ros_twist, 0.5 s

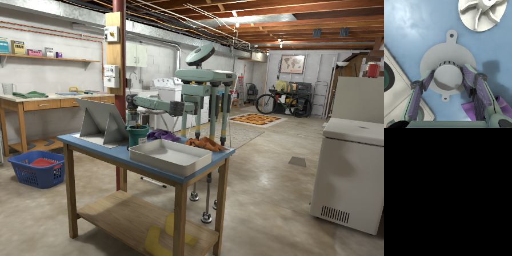R 603 -258 28, 0 0 -100, -90 44 -1, 65. Base. Camera 1850 999 478, -83 -50 -22, -53 85 5

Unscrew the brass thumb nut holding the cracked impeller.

twist: {linear: {x: 0.000, y: 0.000, z: 0.015}, angular: {x: 0.00, y: 0.00, z: 0.00}}
gripper: {position: 0.076}
cmd_vel: {linear: {x: 0.000, y: 0.000}, angular: {z: 0.000}}
